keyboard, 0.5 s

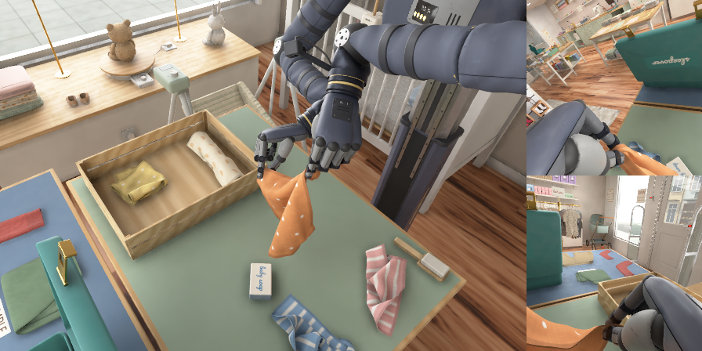R 20 595 572, -32 77 -55, -94 -31 12, 0, tips 14 40 125, 16 52 126, 7 45 63, -10 43 56, -22 42 51. L 100 460 455, -21 97 -13, 9 16 98, 0, tips 12 -41 125, 17 -52 126, 6 -45 63, -10 -43 56, -22 -42 51. Base. Camera 1604, 2 72 69, 100 -3 0

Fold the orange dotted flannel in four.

R> a13 r23 w12 i10 q10 j1 L> d4 f14 s9 e3
